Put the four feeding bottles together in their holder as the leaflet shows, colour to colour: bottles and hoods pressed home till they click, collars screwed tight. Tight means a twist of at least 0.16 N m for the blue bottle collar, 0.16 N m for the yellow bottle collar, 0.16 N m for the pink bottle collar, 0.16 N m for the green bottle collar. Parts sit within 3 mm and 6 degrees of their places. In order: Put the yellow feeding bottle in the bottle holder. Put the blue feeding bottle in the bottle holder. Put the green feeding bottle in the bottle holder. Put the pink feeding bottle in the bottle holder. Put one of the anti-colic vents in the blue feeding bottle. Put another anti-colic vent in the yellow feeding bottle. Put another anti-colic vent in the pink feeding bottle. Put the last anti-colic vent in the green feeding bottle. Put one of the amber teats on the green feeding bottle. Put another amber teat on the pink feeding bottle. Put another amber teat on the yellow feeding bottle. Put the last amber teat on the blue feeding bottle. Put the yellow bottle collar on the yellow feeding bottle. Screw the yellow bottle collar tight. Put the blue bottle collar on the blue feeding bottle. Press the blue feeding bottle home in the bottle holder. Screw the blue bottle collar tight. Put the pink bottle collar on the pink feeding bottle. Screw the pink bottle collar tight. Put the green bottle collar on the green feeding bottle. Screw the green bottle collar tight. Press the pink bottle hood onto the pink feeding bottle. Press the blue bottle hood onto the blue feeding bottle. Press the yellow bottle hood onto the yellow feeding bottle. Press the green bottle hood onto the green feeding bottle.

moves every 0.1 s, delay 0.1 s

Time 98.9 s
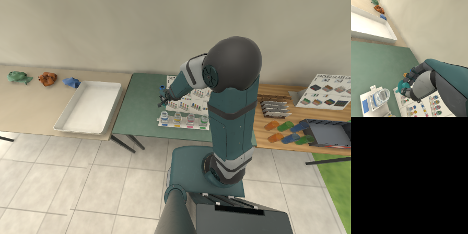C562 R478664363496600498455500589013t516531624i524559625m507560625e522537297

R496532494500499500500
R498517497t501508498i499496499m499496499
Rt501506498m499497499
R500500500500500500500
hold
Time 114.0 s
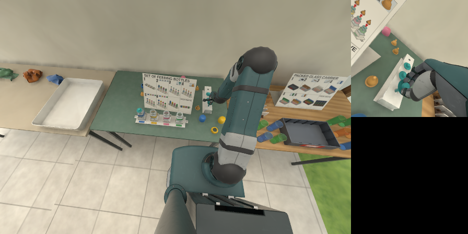C562 R566691388500600500521500598014t515531624i524559625m506560625e557559326

R469459507500493500500t501509498i500496499
R452466510499489500500t501510497m500496498
R439471510499487500500t501509498i499496499m500496499
R432477507500486500500
R429481504500485500500t501509497i499495498m500495498
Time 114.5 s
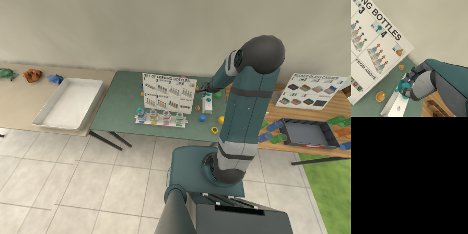C562 R545671391500600500504500600014t515531624i524560625m506560625e546546315

R427485500500485500500i499495499
R427488497500485501500
R426489492500485501500
R426491488500485501500
R426492483500485501500
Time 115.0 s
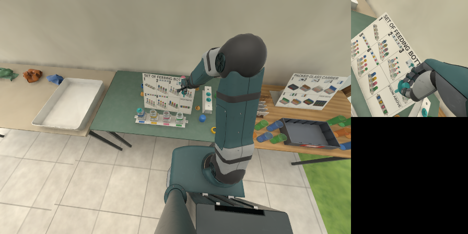C562 R508664390500600500476500597013t515531624i524559626m506560625e533542310

R427493480500485501500
R429495475500485500500
R430497471500485500500
R432501468500485501500
R436507466500486501500
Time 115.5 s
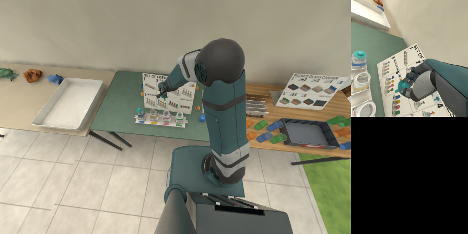C562 R473661378500600500451500587013t515531624i524559626m506560625e520542304

R446518468500488500500
R459527473500490500500
R475530483
R489528492500498501500
R497518497t500508498
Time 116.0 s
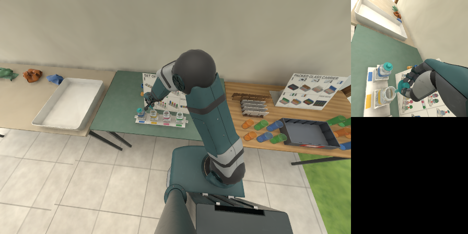C562 R453672365501600500436500577013t515531624i524559626m506560625e507547305

Rt500506499i499497499m500496499
R499501499
hold
hold
hold
R501507499
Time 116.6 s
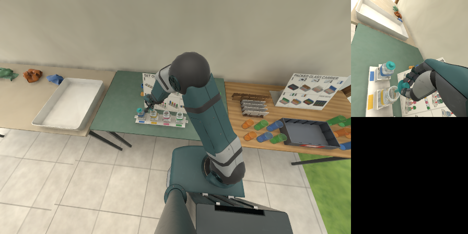C562 R452675365500600500436500577014t515530624i524559626m507560625e505550306

R501514499501499500500
R501518499
R501519499501499500500
R501520499
R501521500
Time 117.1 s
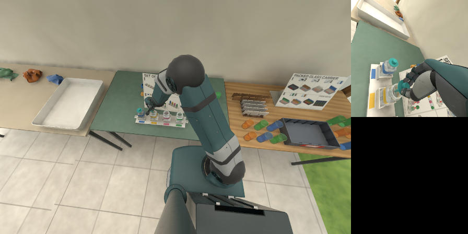C562 R452682365500600501435499576014t515530624i524559626m507560625e503554309

R500518500
R500512500t500506499i500498500m500497499
Rt500502500i500499500m500499500
Rt500499500i500501500m500501500
R501499500t500497500i500503500m500503500
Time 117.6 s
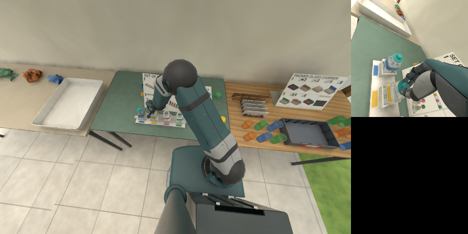C562 R452690365500600502435499576015t515530625i524559626m507560626e500559313

Rt500495500i500505500m500505500
R500499500t500494500i500508500m500508500
R500499500t500498500m500505500
Ri500503500
hold
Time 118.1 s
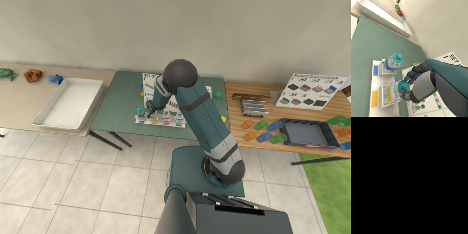C562 R452689365500600502435499576028t515524625i524567626m507568626e500559313

R501498500t500501500
R502486501
R506472503500501500500
R519463509500504500500
R533461515499508500500
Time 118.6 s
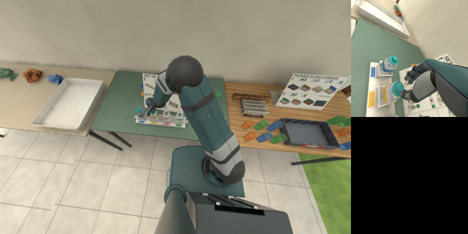C562 R454681366500600502436499577027t515525625i524568626m507568626e503555310

R546466521499511500500
R555475524500512500500
R561483524500514500500
R564488524499514499500
R567492523499515499500
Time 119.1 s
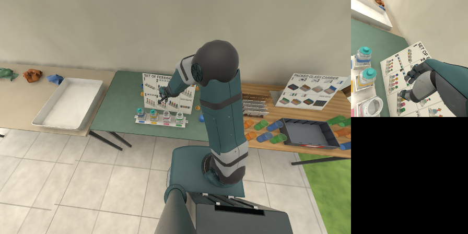C562 R480667376500600501455499589027t515526625i524568626m507568626e518544306

R569494522500515500500
R569497520500515500500
R569499519500515500500
R570501519500516500500
R571503519500515500500
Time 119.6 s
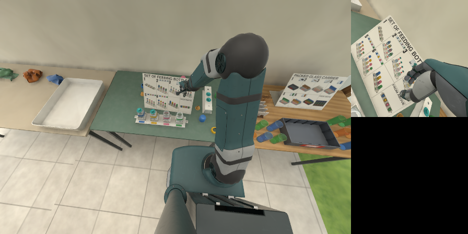C562 R514665387500600501481499598027t515526625i524568626m507568626e532541308

R570506519500515499500
R570510519500514499500
R568515520500514500500
R565521520500513500500
R560531520500511500500
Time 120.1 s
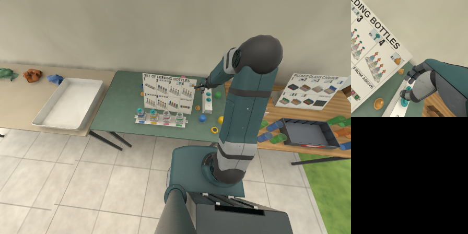C562 R548670397500600500507500600027t515526625i524568626m507568626e545546315

R553540519500509499500
R540547515500507499500
R526550510501504500500
R514543504501502500500
R506532501
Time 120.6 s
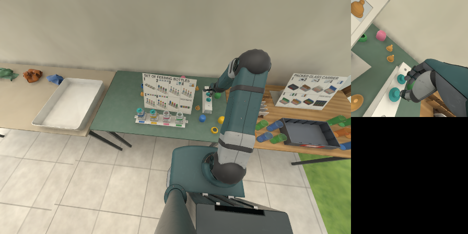C562 R568692405500600499520501598027t515526625i524568626m507568626e556563329

R502517500
hold
R500501500
hold
R500501499500500500500
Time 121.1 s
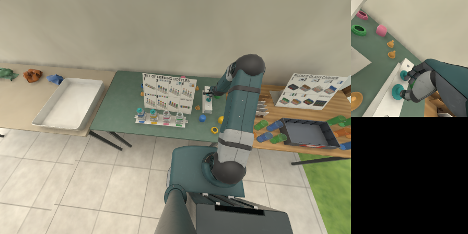C562 R569698405500600500521500598027t515526625i524568626m507568626e558569333

R499506496
R498511493
R498513494
R499512497t500506500i500493500m500494500
R499509499
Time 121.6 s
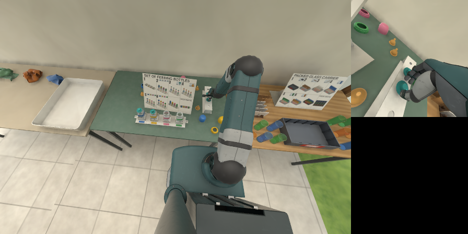C562 R568702403500600500521500598027t515526625i524568626m507568626e558571334

R500504500t500506500i500493500m500494500
Rt500505500i500493500m500494500
Rt500500499i500493499m500499499
Rt500504499i499497499m500498499
Rt501510497i498497498m499497498
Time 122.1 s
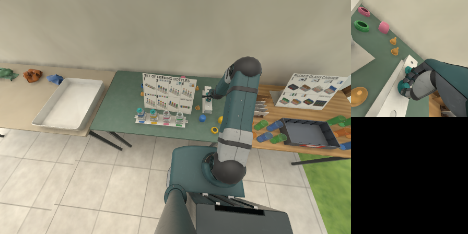C562 R568704403500600500520500598015t515529625i525558626m507561626e558573335

Ri499498499
hold
Rt501508498i499496499
Ri499496498
R500498500
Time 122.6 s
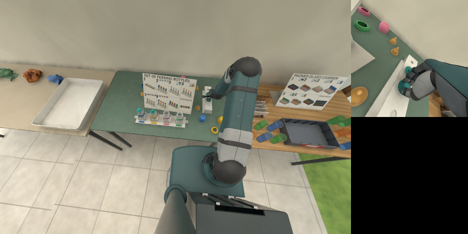C562 R568704403500600500520500598014t515532624i524560626m506561625e558573335

R500487500
R500474500
R499461500
R497454498500499500500
R487454494500497500500
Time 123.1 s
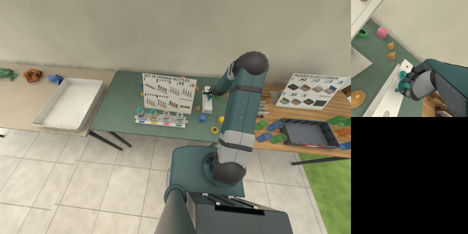C562 R568692403500600500520500598014t515532624i524559625m506561625e557565331

R474459488500495500500t501509498i499495499m500496499
R460465481500493500500t501510497m500495498
R449470476499490500500t501511497i499494498
R443476472499489500500
R441480471499488500500
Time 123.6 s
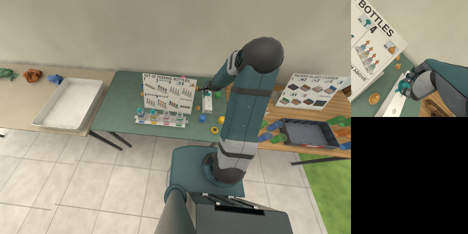C562 R550672394501600500508500600013t515532624i524559625m506561625e548548317

R439484470500487501500t501510497
R437487470500486501500
R437489469499485501500
R436490470499485500500
R435493471499484501500
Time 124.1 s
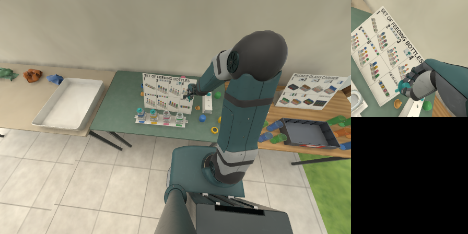C562 R520664378501600500483500599013t515532624i524559625m506561625e537538304

R433496472499484501500
R432501475499483501500
R434506477500484501500
R445515482500487501500
R458523486500490501500
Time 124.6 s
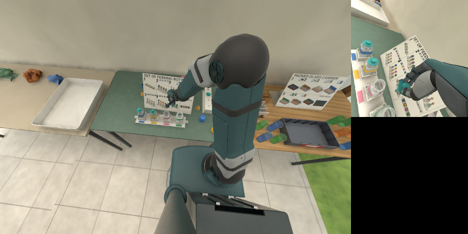C562 R488664365500600500456500590013t515532624i524559625m506561625e526537298

R474527492
R488526496500498501500
R495516498
hold
R499500499500500500500
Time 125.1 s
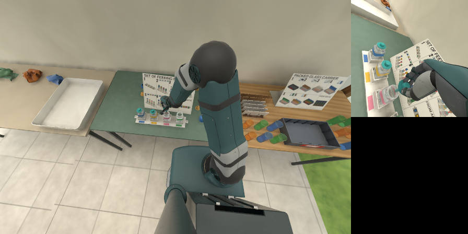C562 R479675362500600500450500586013t515532624i524559625m506561625e517544305

hold
R500501500
R499507500500499500500
R499514499500498499500
R499517499
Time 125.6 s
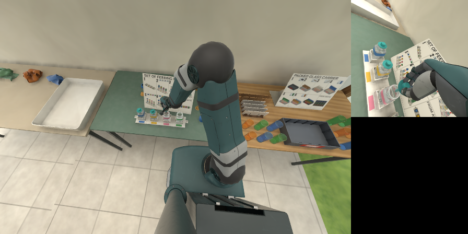C562 R479677362500600500449500586013t515532624i524559625m506561625e516544306

R499518499500499499500
R499520499
R500522499500499500500
R500518500
R500512500t500508498i499496499m500497499
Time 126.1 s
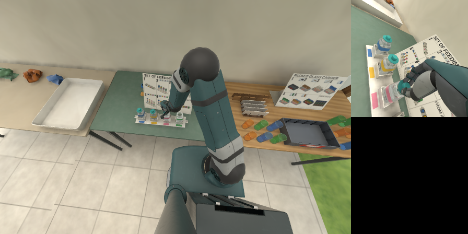C562 R478688361502600500447501585013t515532624i524559625m506561625e512551312

R500505500500500500500t500503500i500499500m500499500
Rt500499500i500501500m500501500
R500499499t500497500i500503500m500503500
R500498499t500495500i500505500m500505500
Rt500494500i500508500m500506500
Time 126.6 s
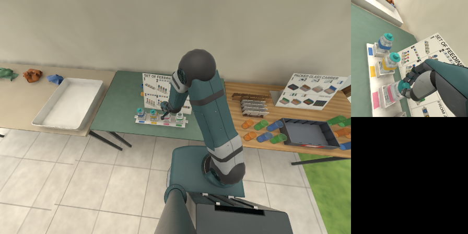C562 R478689361502600500447501585018t515529624i524561626m506563625e511553314

Rt501497500i500506500m500504500
hold
hold
hold
R501496500e500496500
R501488500e500489500
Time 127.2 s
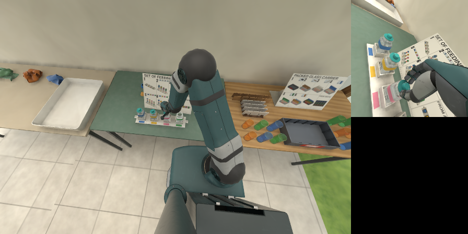C562 R478689361502600500447501585028t515525625i524568626m506568625e511553314

R500480500e500481500
R500475500e501476499
R500473500e502474497
R500476500e501477498
R500479500e500479500
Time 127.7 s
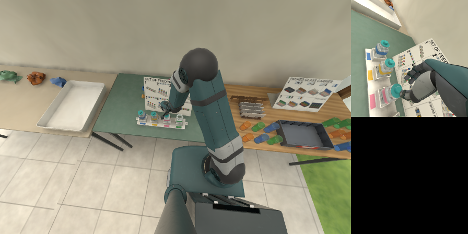C562 R478687361502600500447501585028t515525625i524568626m506568625e511553313

R500479501e500479500
R500479501e500479500
R500480500e500480500
R500482499e499482501
R500488500e497486504
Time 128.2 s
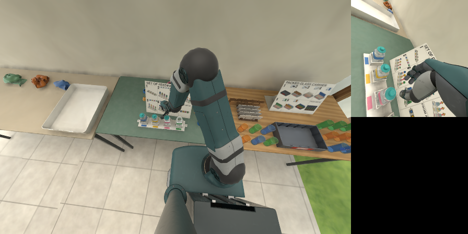C562 R478687362502600500447501585028t515525625i524568626m506568625e511553313

R500495500
hold
hold
hold
hold
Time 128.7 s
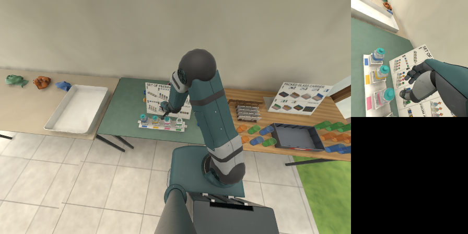C562 R478689361502600500447501585028t515525625i524568626m506568625e511553314

R509496512500503500500
R518491526500507500500
R530487540500510500500
R539484548500513500500
R546483550500514500500
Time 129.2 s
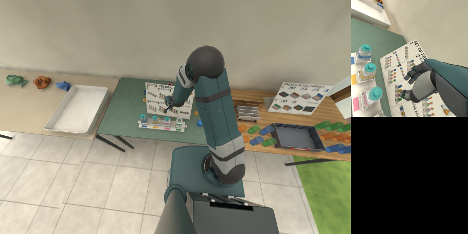C562 R487685374502600500457501590028t515525625i524568626m506568625e516552316

R551483550501514500500
R555484547501514500500
R559486544501514500500
R562488541500514500500
R564490538500514500500
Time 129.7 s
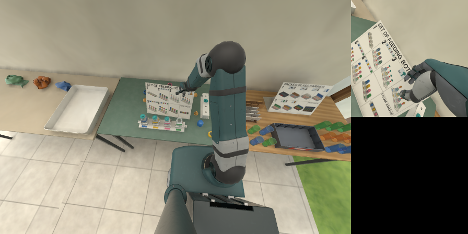C562 R513677398501600499481501598028t515525625i524568626m506568625e530552321

R566493534501513500500
R568497530501513500500
R569503527501513500500
R569510523501512500500
R566521519500511500500
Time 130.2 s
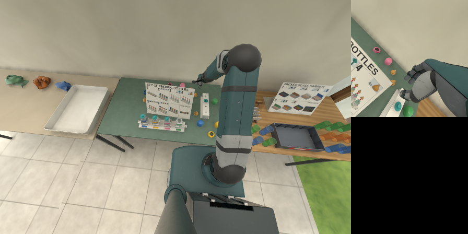C562 R547676415500600500506500600028t515525625i524568626m506568625e545557326

R559531514500510500500
R544540509501507500500
R528544504501504499500
R515536501501502499500
R506522500
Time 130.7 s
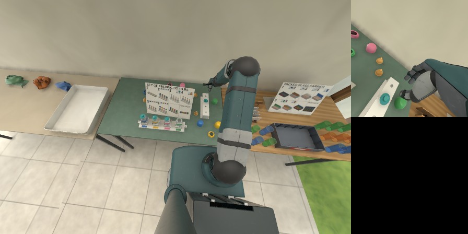C562 R569694421500600499519501598028t515525625i524568626m506568625e557573335

R502510500
hold
hold
hold
R500502499
R500507499e500507500
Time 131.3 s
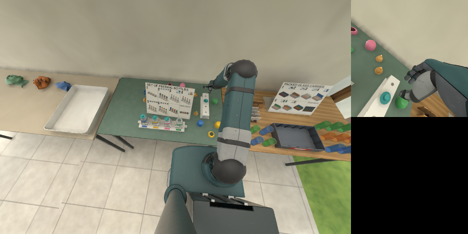C562 R570698421500600500519500598028t515525625i524568626m506568625e558577337

R500515500e500515500
R500522500e500522501
R500526500e500525502
R500525500e500524501
R500522500e500522500
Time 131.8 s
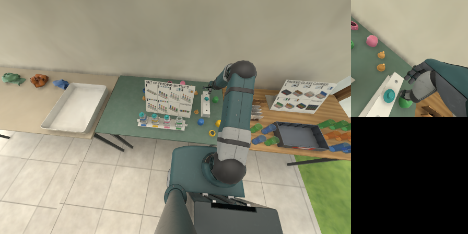C562 R570700421500600500519500598028t515525625i524568626m506568625e558577338

R500521500e500522500
R500520500e500521500
R500521500e500521500
R500520500e500520500
R500515500e500517499
